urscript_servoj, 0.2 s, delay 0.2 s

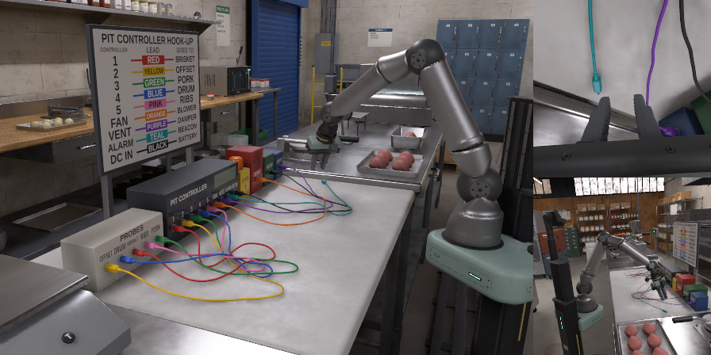R joints 44 22 -22 106 -10 32 42, 259 -516 75, -4 -42 -90, 99 -11 1, 27. Torso joints 431. Camera 1083 930 478, -38 -89 -26, -92 39 1
servoj([0.7680, 0.3818, -0.3768, 1.8555, -0.1808, 0.5634, 0.7289])
rq_move(193)
set_torso([0.431])

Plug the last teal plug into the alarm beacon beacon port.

servoj([0.8161, 0.4089, -0.4104, 1.8623, -0.1606, 0.5401, 0.7386])
